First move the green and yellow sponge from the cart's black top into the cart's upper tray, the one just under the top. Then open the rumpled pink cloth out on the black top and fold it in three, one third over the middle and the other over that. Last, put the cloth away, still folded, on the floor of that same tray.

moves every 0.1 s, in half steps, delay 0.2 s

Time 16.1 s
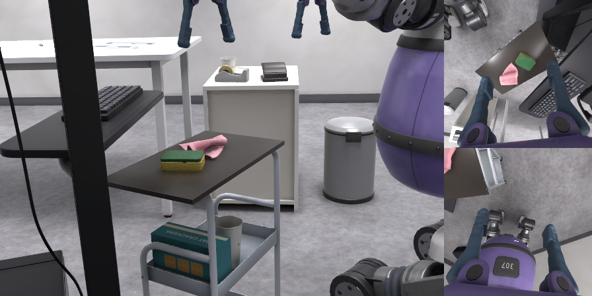C517 R559533612500600500579500561100e633473641 L490526520500600500421500438100e513484444

hold
L498512498498514502500
L496530496493536507500
L494544495491550509500
L494550495489558509500
L494552495485560509500
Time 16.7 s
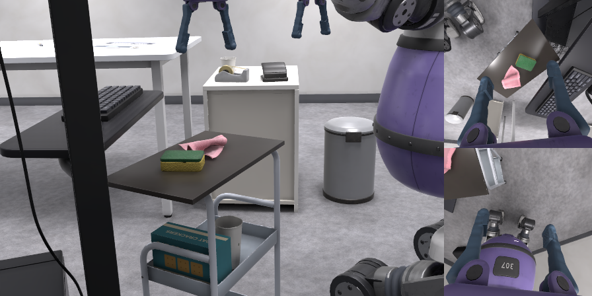C517 R559533611500600500579500561100e633473641 L490530520496600497412495454100e512486444

L495554493483560508500
L495554493483560508500
L494550495483560506500
L494550495481560506500
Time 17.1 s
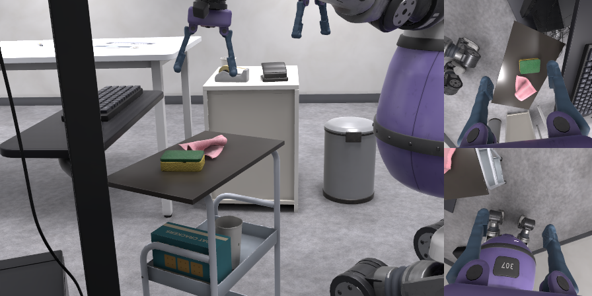C517 R559533612500600500579500561100e633473641 L488542518487599490401487499100e511489445

L494552497481558506500
L496552500481558506500
L496550504481558506497
L497548508481558508500
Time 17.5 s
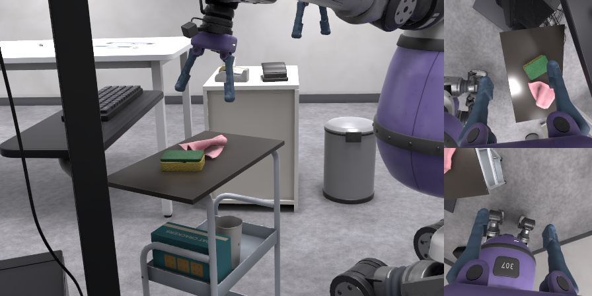C517 R559533612500600500579500561100e633473641 L487554518476596484412486545100e509491447

L497548510481558512495
L499548514483556514500
L498546520484554517497
L500544526488552521500
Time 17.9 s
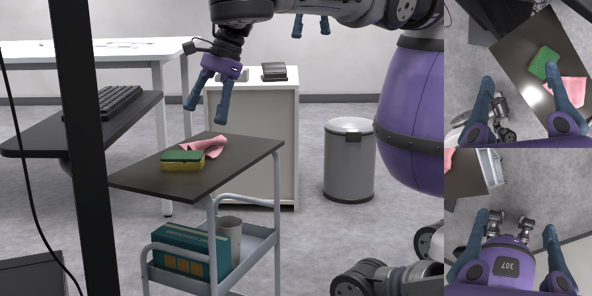C517 R559533612500600500579500561100e633473641 L487565519462591484442490581095e506499449

L501540530490550525496
L503536534491548529500
L502536538491544533497
L502534538489540533500
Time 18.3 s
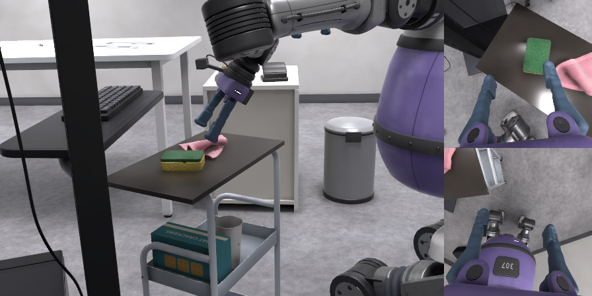C517 R559533612500600500579500561100e633473641 L487574525442582495480492598088e505512451

L503530534489536531500
L502518524494526524500
L499506510497510512500
hold
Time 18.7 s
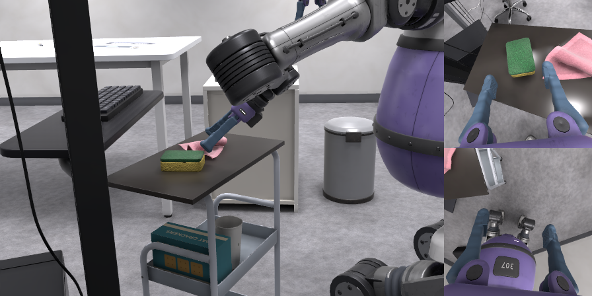C517 R559533612500600500579500561100e633473641 L488582533425566508510499599085e507528453

hold
L498502500500500500492
L488518501
L478534504502500498489
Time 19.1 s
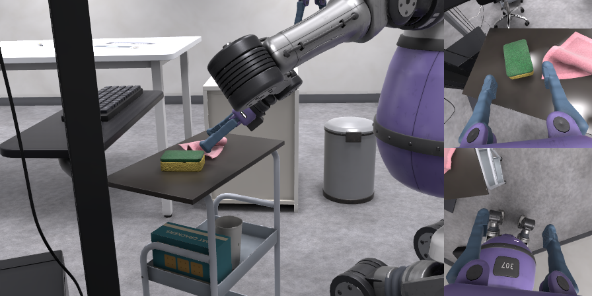C517 R559533612500600500579500561100e634473641 L487582534424564509512500599085e507530453

L474538504
L474538504
L476536504500502500491
L478530502
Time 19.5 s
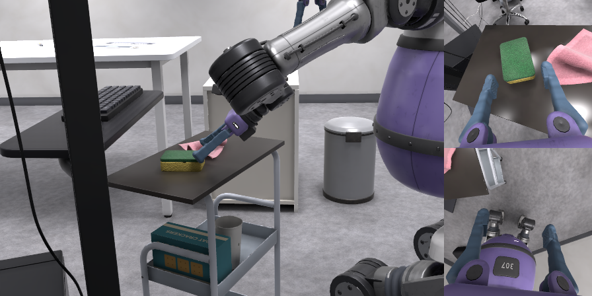C517 R559533612500600500579500561100e633473641 L483588534424564510512500599082e508532454

L488518501500500500500
hold
hold
L500498500500500500473
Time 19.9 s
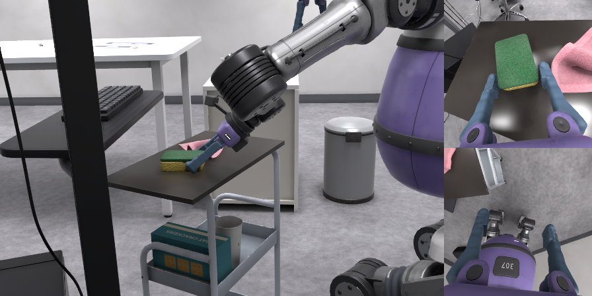C517 R559533611500600500579500561100e633473641 L479595535424564510513500599073e509534454

hold
hold
hold
hold
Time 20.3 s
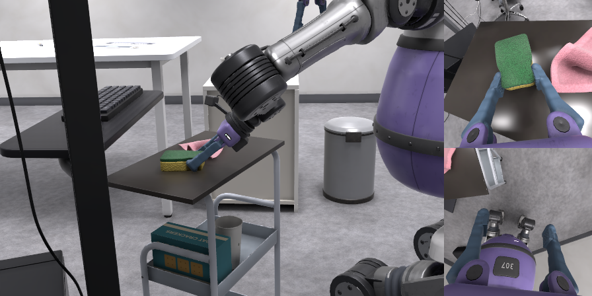C517 R559533612500600500579500561100e633473641 L479594535424564510513500599048e509534454

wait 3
Le496494504
Le487484509
Le485480513
Le485478513
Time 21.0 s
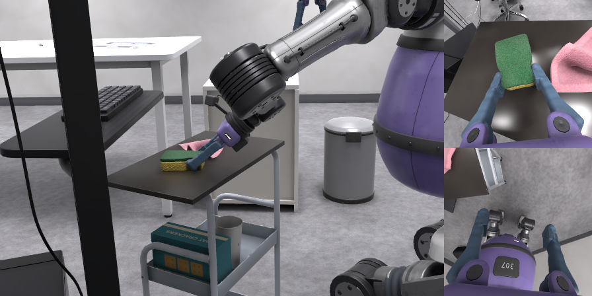C517 R559533611500600500579500561100e633473641 L479594535424564510513500599048e508534454

Le487480513
Le487480511
Le487480511
Le489482511
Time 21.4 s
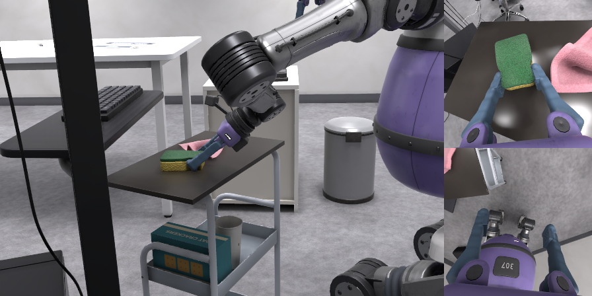C517 R559533612500600500579500561100e633473641 L479594535424564510513500599048e505529457

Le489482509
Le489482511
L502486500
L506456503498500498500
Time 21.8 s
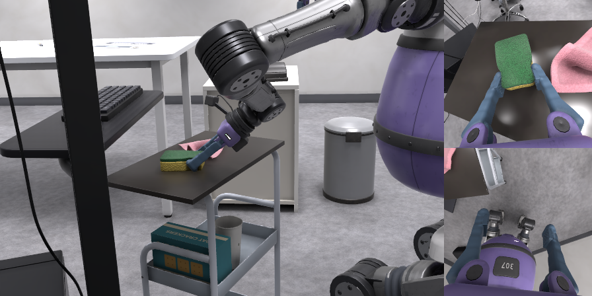C517 R559533611500600500579500561100e633473641 L479594535424564510513500599048e502525459

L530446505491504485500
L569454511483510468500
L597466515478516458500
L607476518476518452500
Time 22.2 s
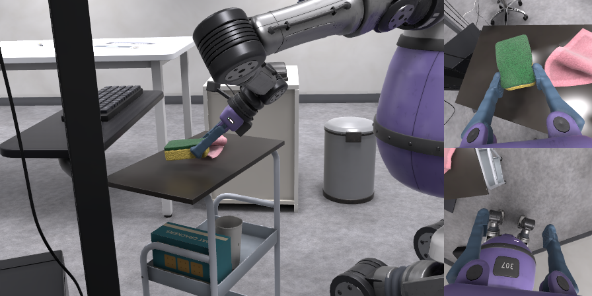C517 R559533612500600500579500561100e633473641 L484586536430571508515503599052e501520459

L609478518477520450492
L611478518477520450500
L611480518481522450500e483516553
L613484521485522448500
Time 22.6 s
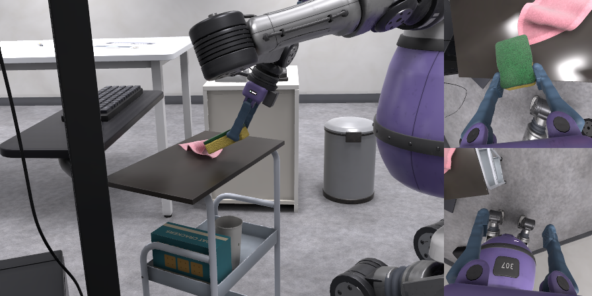C517 R559533611500600500579500561100e633473641 L507580539460592502532512594052e499521463

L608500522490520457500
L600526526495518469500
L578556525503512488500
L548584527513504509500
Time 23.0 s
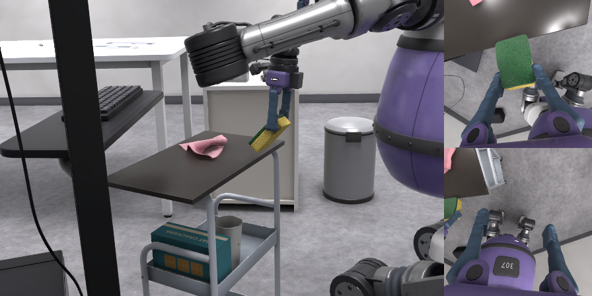C517 R559533611500600500579500561100e633473641 L529577543490599497548508587050e496526475

L524598524520498526500
L508602523521494534490
L500604522523492538490
L496604520524492538490
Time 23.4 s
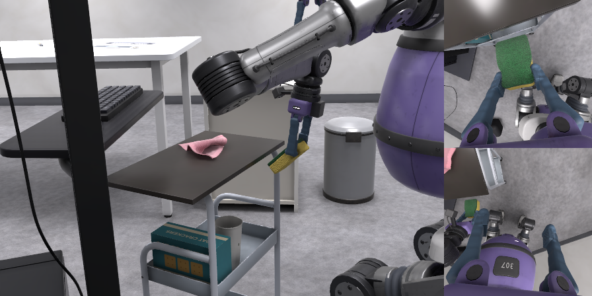C517 R559533612500600500579500561100e634473641 L541597549482598506552504586046e499539484

L492602521524494538505
L486602525524494538500
L477598526523494534500
L467590527519494532500
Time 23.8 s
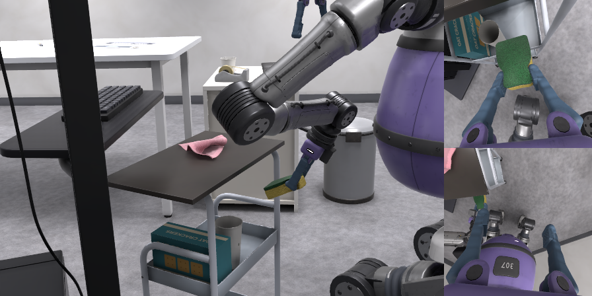C517 R559533611500600500579500561100e634473641 L540620554454587520546503589039e507555488

L457582530517494528500
L451574534514496523500
L442566535510496521500e523520534
L436560536508496517500
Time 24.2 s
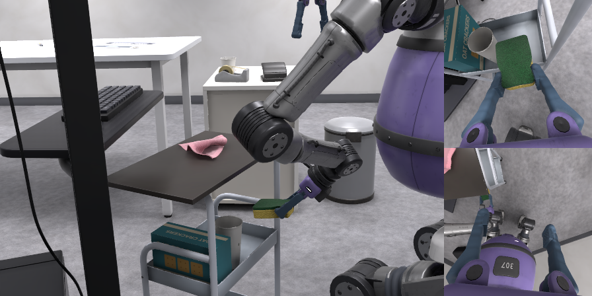C517 R559533612500600500579500561100e634473641 L533638560436572528541501591047e516566493

L432556536507496515500
L429552533505494511500
L429544531505492507500
L431536528504492502500
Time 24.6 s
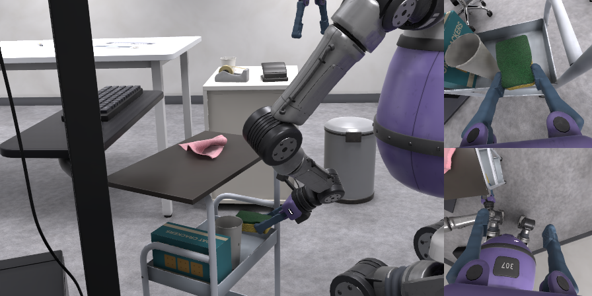C517 R559533612500600500579500561100e633473641 L518654569425559530538501593047e522570501

L432528522500492498500
L430520518497488492500
L430518516497486490500
L434518516497488490500
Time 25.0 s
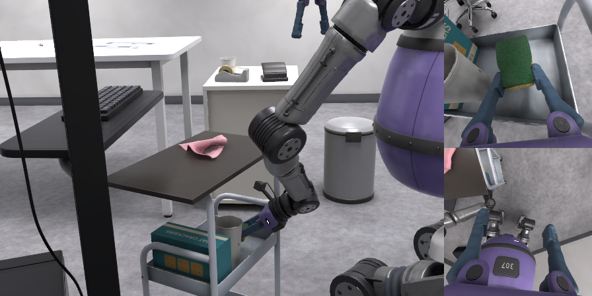C517 R559533612500600500579500561100e633473641 L502661575423558526531500595047e525572508

L451526509497490492500
L473538506
L492536501500498498519
L500516500500500498500
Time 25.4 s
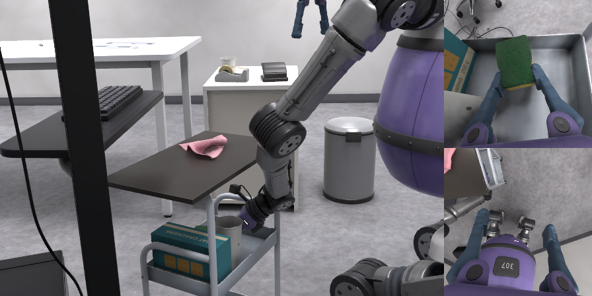C517 R559533611500600500579500561100e633473641 L489666578425563517523500597047e526571514

L500502500
hold
hold
hold
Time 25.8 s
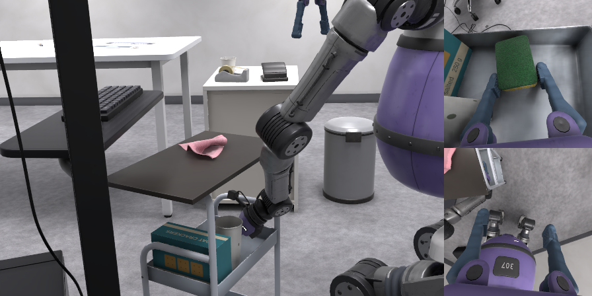C517 R559533612500600500579500561100e633473641 L489670578425564517522500597066e529573517

L512476497
L527456494500502500500e463482468
L545460496500510502500e467484469
L561474496500518502500
L577486493500526502500
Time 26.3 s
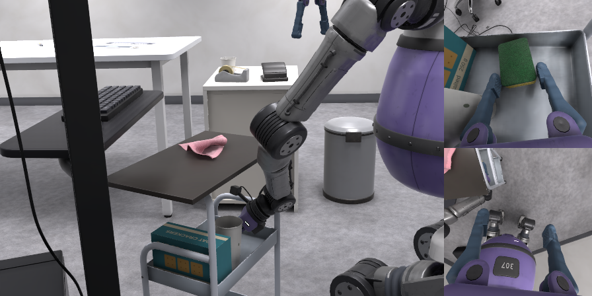C517 R559533611500600500579500561100e633473641 L492665577425564518523500597066e525571513

L586488488500532504500
L583472474500530502500
L574450463498522498500
L567436454496516496500
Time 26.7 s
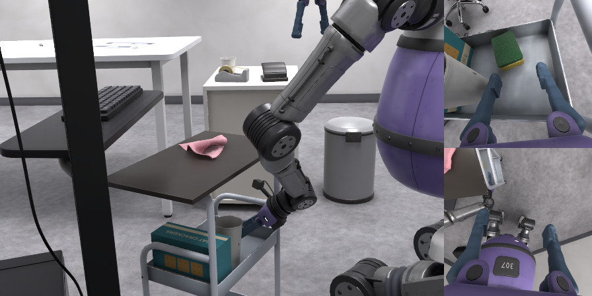C517 R559533611500600500579500561100e634473641 L505661576428563529538500593066e522570506

L559428449497514494500
L551424451495512491500
L549422452495508489500e466458459
L540416456494504481500
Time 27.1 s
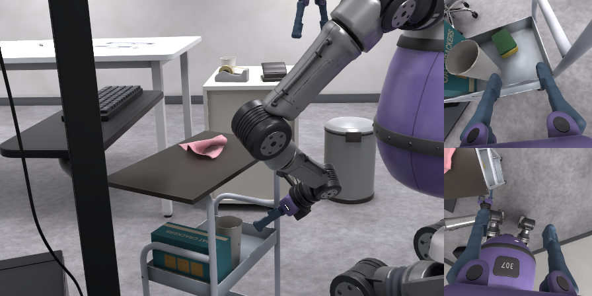C517 R559533612500600500579500561100e634473641 L523647565436566540554500584066e515564494

L532410461490500473500
L523406470487496465500
L514402477486490456500
L503404484483484450500
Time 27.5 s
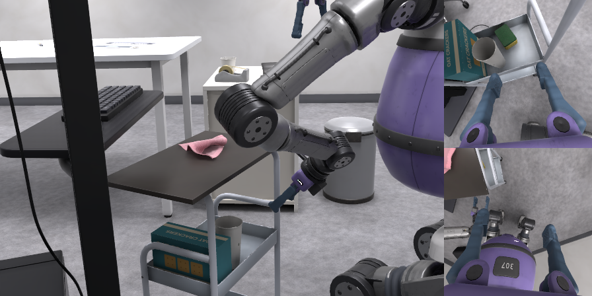C517 R559533612500600500579500561100e633473641 L533628555448576539557497582066e507554484

L497408492481482448500
L490410499479478450500
L486412503474476451497
L475416512474470455500
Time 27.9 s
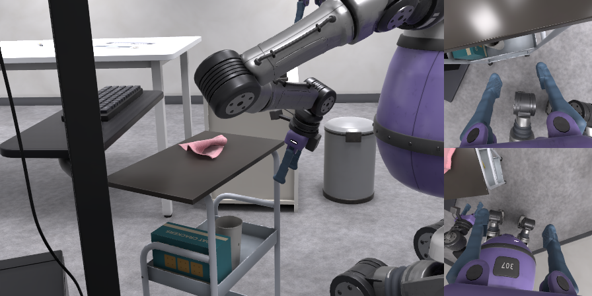C517 R559533612500600500579500561100e633473641 L534607551476594524546489588066e499537477

L456418524472462461492
L438432536474460473500
L425454547479460490495e487490555
L415480554485462505500e489494557
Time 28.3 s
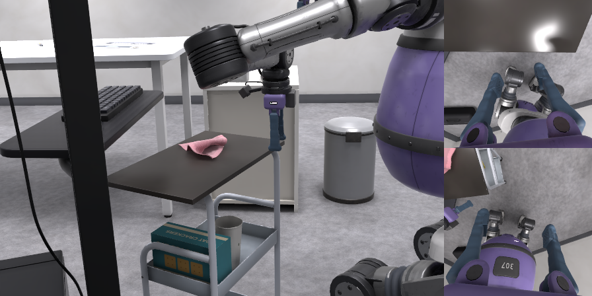C517 R559533611500600500579500561100e633473641 L528588554505600503521496598058e495526478

L410500560490466517494
L408510560494468524500
L408512560498468526495
L408512560499468528500
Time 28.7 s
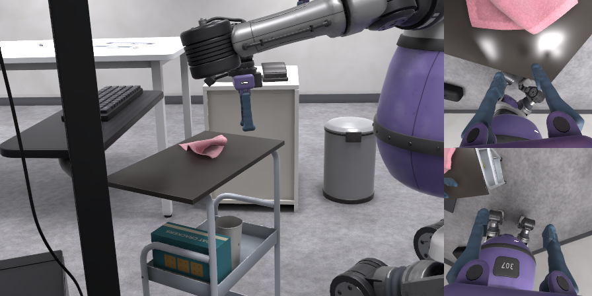C517 R559533611500600500579500561100e633473641 L510582565506600493492508599047e493525490

L410512560501470528497
L421512553502474526500
L434510542502478522500
L457506528503486514500
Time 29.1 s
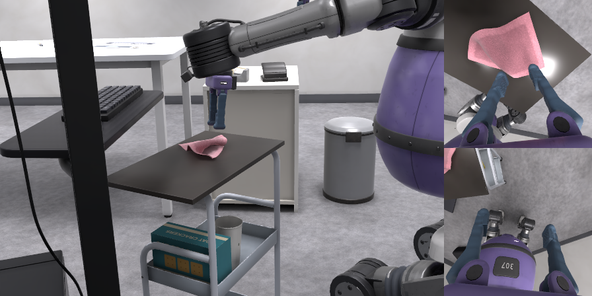C517 R559533612500600500579500561100e633473641 L490585579489599490467505594040e493526504

L483504510
L496502502502500504500
hold
hold
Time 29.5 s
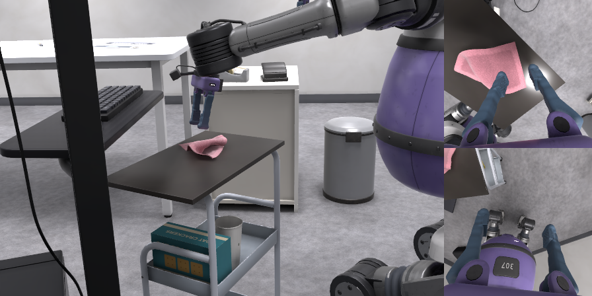C517 R559533612500600500579500561100e633473641 L480586585481598489456501590039e494527511

L500514500
L500534500500498500500
L500548500
L498550500502498500500
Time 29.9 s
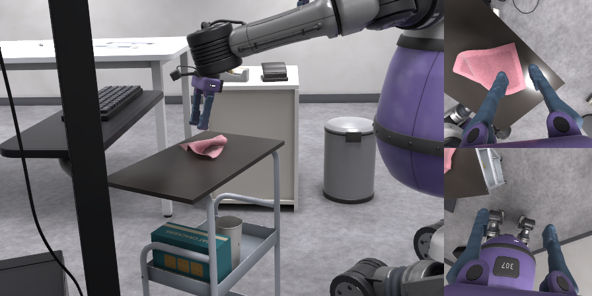C517 R559533611500600500579500561100e633473641 L480587585480597490456500590039e494528511

L500534500
L500514500
hold
L500508498
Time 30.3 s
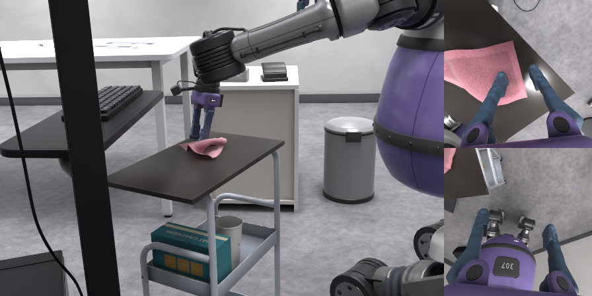C517 R559532611500600500579500561100e633473641 L480596585480597490455500589040e496531511

hold
hold
L500504498500500502460
hold
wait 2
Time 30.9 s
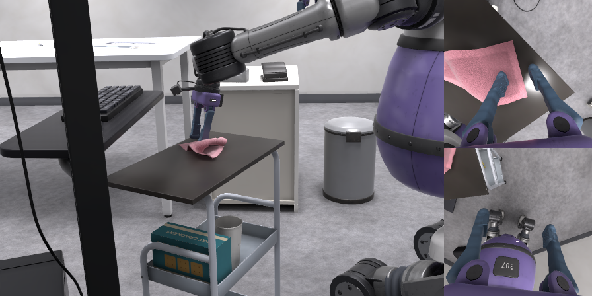C517 R559533611500600500579500561100e633473641 L480596585479597490455500589039e496531511

hold
L501482492500502500500
L500458478500508500500e487472471
L499432466500512500500
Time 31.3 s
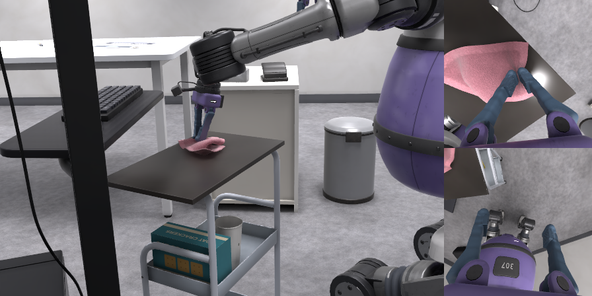C517 R559533611500600500579500561100e633473641 L480596585479597490455500589002e496532511

L502416456500516498500
L503410448500520498500
L502412440498526498500
L502420432498534498500
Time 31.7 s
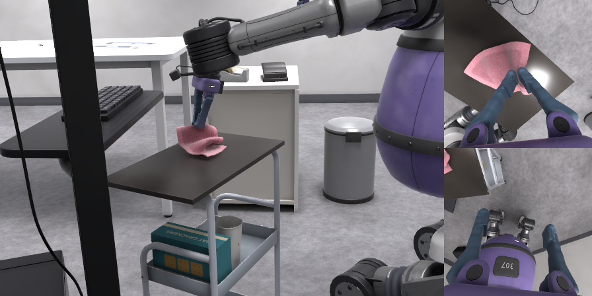C517 R559533612500600500579500561100e633473641 L480583578478597492463499593002e493524502

L503428424498540498500
L504438416498546500500
L504446412498552500500
L504456418498548500500
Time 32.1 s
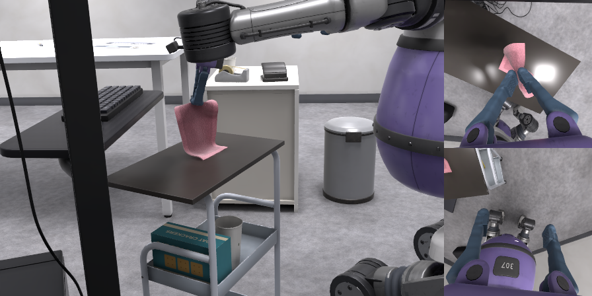C517 R559533612500600500579500561100e633473641 L480565563478597498487499599002e492516484

L502466434500540500500
L500478458500526500500
hold
L500500498
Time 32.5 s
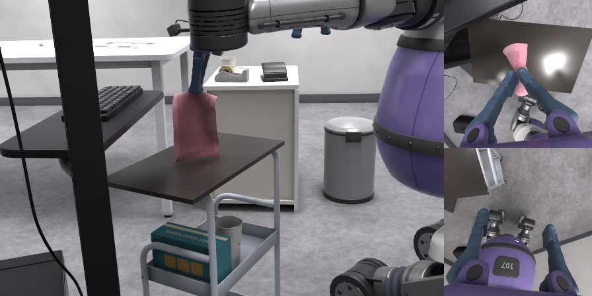C517 R559533611500600500579500561100e633473641 L481555547477597505519500598002e498509462

hold
hold
hold
hold
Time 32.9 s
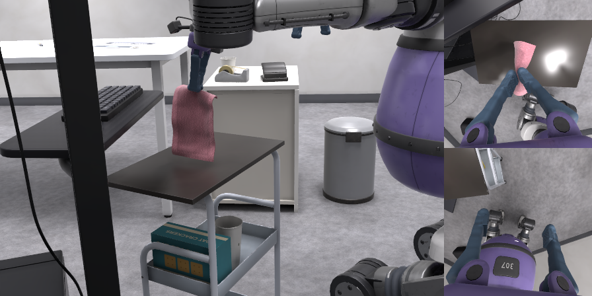C517 R559533611500600500579500561100e633473641 L481554543478597506526500597002e499508460

L500500500500502500500
hold
hold
hold
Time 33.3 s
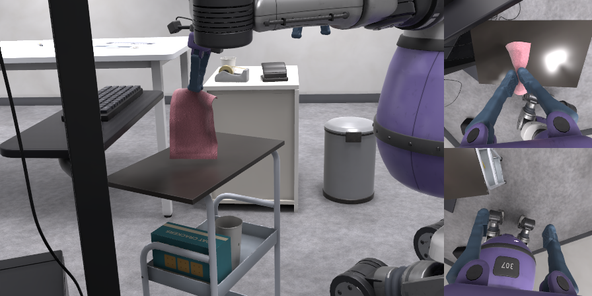C517 R559533611500600500579500561100e633473641 L481554543478597506527500596002e499508460

hold
hold
hold
hold
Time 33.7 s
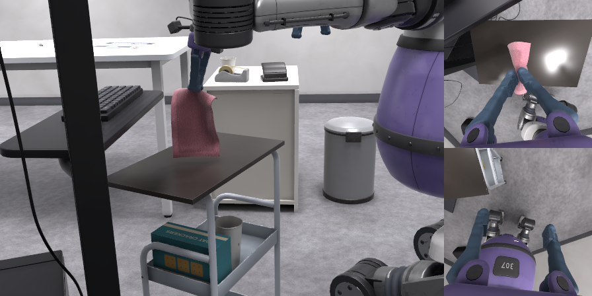C517 R559533612500600500579500561100e633473641 L481554543478597506527500596002e499508460

hold
hold
hold
hold
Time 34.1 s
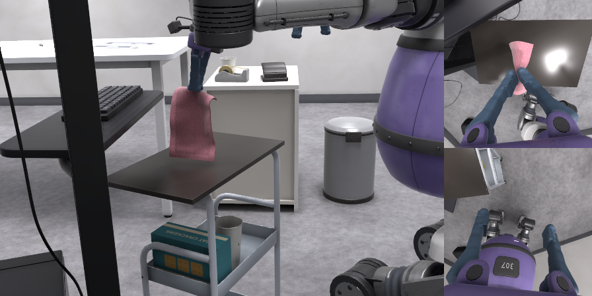C517 R559533612500600500579500561100e633473641 L481554543478597506527500596002e499508460

hold
hold
hold
hold
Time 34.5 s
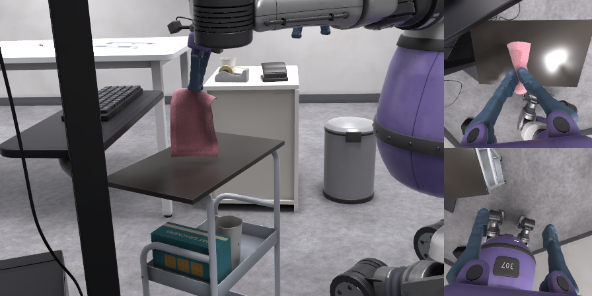C517 R559533612500600500579500561100e633473641 L481554543478597506527500596002e499508460

hold
hold
hold
hold
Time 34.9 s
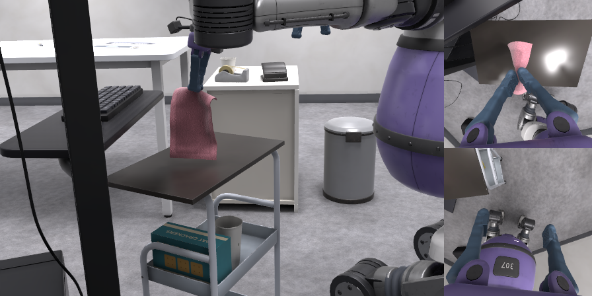C517 R559533612500600500579500561100e633473641 L481554543478597506527500596002e499508460

hold
hold
hold
hold
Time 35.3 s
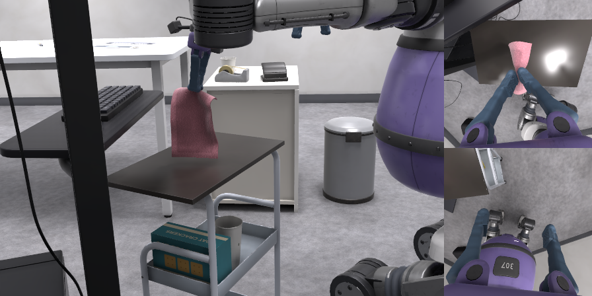C517 R559533612500600500579500561100e633473641 L481554543478597506527500596002e499508460

hold
hold
hold
hold
